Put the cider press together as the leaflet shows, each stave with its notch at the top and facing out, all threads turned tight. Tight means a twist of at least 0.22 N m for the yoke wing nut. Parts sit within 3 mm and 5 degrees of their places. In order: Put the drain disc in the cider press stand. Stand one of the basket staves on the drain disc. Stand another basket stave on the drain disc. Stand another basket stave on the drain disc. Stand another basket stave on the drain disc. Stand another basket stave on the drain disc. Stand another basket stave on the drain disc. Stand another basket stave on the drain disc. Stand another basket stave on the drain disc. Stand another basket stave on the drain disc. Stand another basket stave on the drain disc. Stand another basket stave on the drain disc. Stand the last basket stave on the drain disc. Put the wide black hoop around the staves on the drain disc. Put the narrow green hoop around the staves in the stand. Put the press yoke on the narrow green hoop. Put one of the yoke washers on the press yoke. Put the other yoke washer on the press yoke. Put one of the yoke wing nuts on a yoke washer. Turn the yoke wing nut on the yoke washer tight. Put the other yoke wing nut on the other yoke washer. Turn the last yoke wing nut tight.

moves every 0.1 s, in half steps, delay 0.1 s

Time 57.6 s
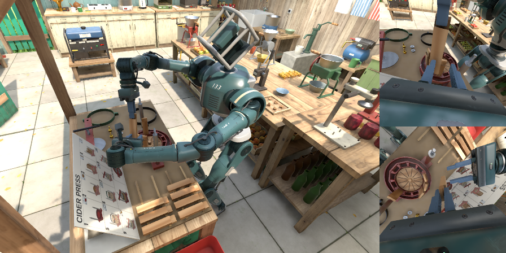C540 R441633431500595468479469407009e455604518 L454653407508549587599507487035e524627374

R420524583518574503500 L586566441453538539500
R438548583513586496500e490498549 L596576442451542539500
R471568570508592489500 L595578448452544533500
R506580552502594484500 L596580454453548529500
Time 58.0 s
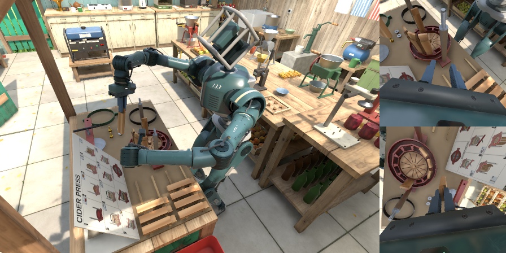C540 R428642448488598483428479434009e453604528 L473668395512578561585523453035e542626362

R528580531499590480500 L591582462456550523500
R534570515497580479500 L584580467459548518500
R531556507497570479500 L569578474461546514500e549500485
R526544502499558482500 L553574482464542511500
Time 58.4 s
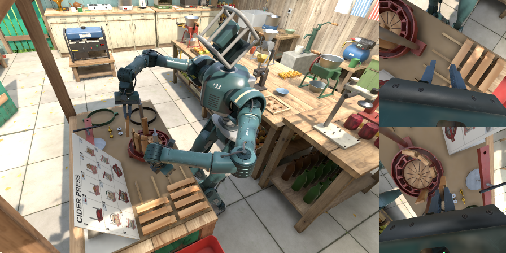C540 R434657452494599488401492487009e451610532 L491686388515595528559514421035e556626357

R518532501498542486500 L536562488470534508500
R510518500499526492500 L522548491479524503500
R504508499501514496500 L511530496486516500500
L504512501
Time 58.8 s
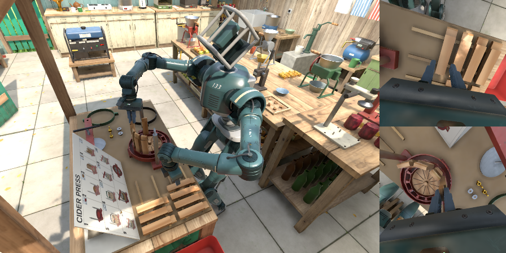C540 R437662452499599488400500509009e451612532 L497696386515598510543502410035e558628356

hold
L500500500
hold
hold
hold
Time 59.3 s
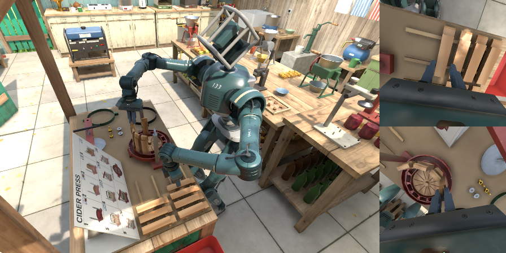C540 R437662452499599489400500510009e451613531 L497697386516598508542501409035e558628356

hold
R500502502 L500508500
R502506502502500500500 L502516500
R502510502 L504530501
R502512500504498501500 L504540501
R502514500 L504540501
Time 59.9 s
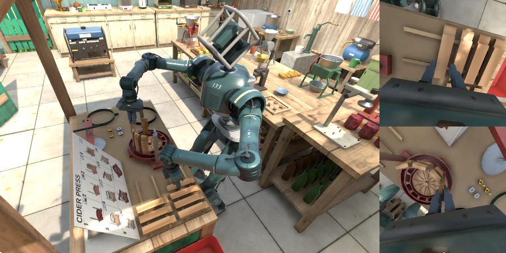C540 R437664452499600490400499509009e451613531 L497703386516598508542501409035e558630357

R500514500 L502532500
R500508500 L502518502
R500504500 L500508502500500502500
hold
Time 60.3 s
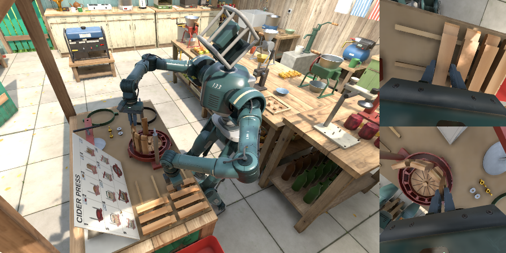C540 R437666452499600491400500509009e451614531 L498707386515599508542501409035e557632357

hold
hold
L500500500500500500485
hold
hold
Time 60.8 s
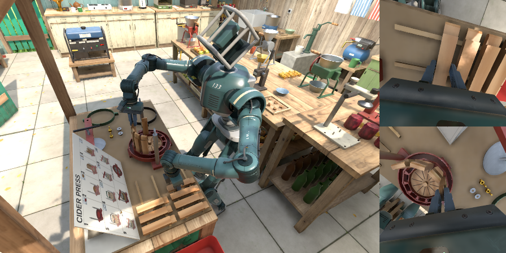C540 R437666452499600491400499509009e451614531 L498707386515599508542501409029e557632357

hold
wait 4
R500504500 L500490500
R500510500 L500476498
R500516500 L498452498506498503500
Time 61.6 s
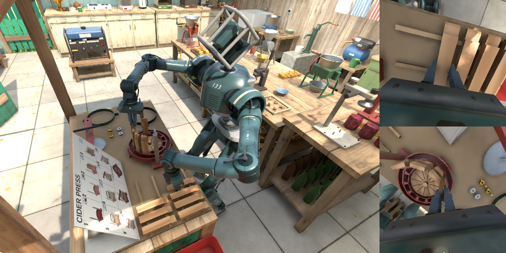C540 R437668452499600491400499509009e451614531 L498704386515599508542501409029e558631357

R500520500500500500510 L496428497511496508500
R500516500 L495402491518492513500
R500508500 L495388483524488516500e552466490
R500502500 L491380478528486515500e548468491
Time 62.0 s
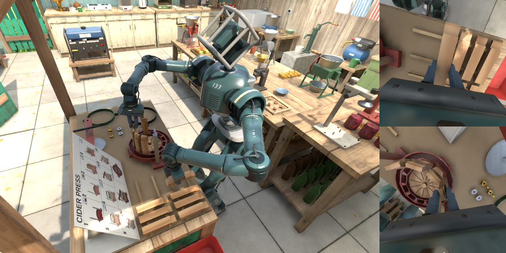C540 R437670452499600491400499509019e450616531 L497686384505598521546516413029e567625355

L488380476531484511500e531472499
R500494500 L482378473531484509500
R502482500498498500500 L477380478530484505500
R504456501495488503500 L469380489529484498500
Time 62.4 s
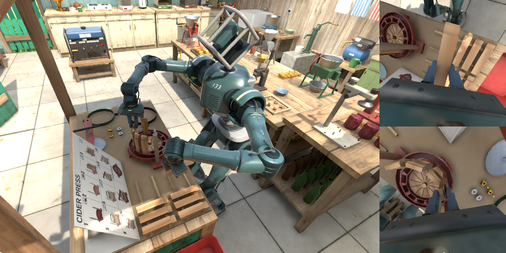C540 R437669452499600490400500508019e450615531 L493659379495591542554538425029e571620354

R510432500491472509508e503466517 L459386504529484494500
R523412497483446516500e505460531 L447398528530482491500
R539398496478424523500 L437414553531482485500
R553396498478416527500 L431444578527486480500
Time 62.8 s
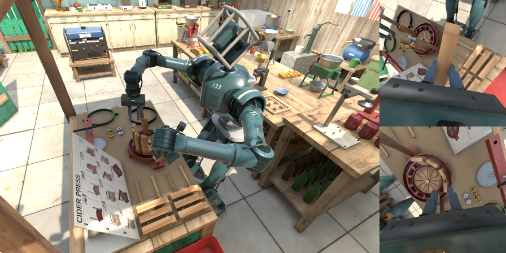C540 R442651452493597478405487472027e451608538 L483637384495579561566548442029e557615357

R559396497477416531500 L429470594526486476500e414486529
R557400497477420533500 L433492605525488471500
R551406500477428533500 L439504608525488468500
R541418498479436531500 L442516608524490463500
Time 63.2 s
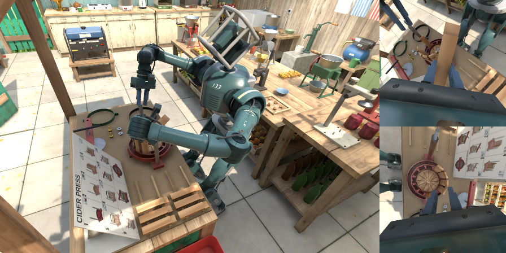C540 R455627452489588454447455428027e453604547 L467634409506565576582540459029e539614364

R531432497483446530500 L447522605522492461500
R519454497488462522500 L454526600519494458500
R511474498492478513500 L460526589516496460500e432516558
R505490497495488505500 L468524576514498462500e438516559
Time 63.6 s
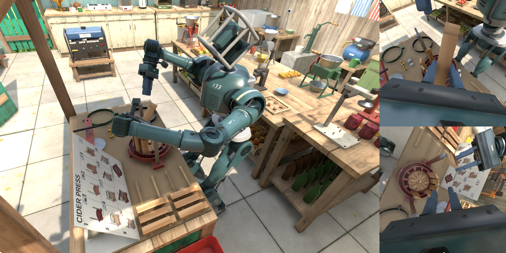C540 R459618451489582444474443422027e454603550 L457640429521549584592518466029e522619376

Re501496504 L476520561512498465500
R500500500 L486514538508500475500
L493506519504500485500
L497502508
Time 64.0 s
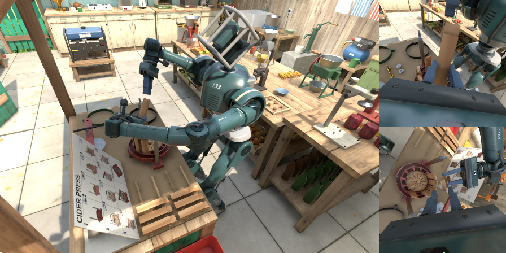C540 R459618451490582443475443422027e454602551 L454642437528541587594505467029e514622385

hold
hold
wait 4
R499504496
R497510491
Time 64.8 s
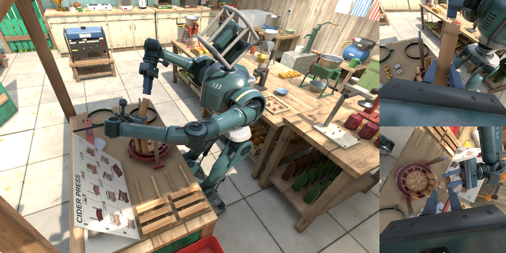C540 R459618451490582443475443422027e454602550 L454642437528541587594504467029e514622385

R496520485
R497526481
R497528481
R497524483
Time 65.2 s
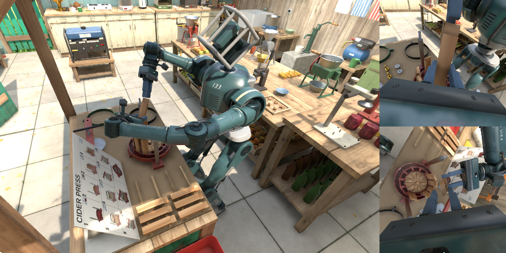C540 R458623447490582443475443422027e453604548 L454642437528541587594504467029e514622385

R498516489
hold
hold
R500500500500500502473
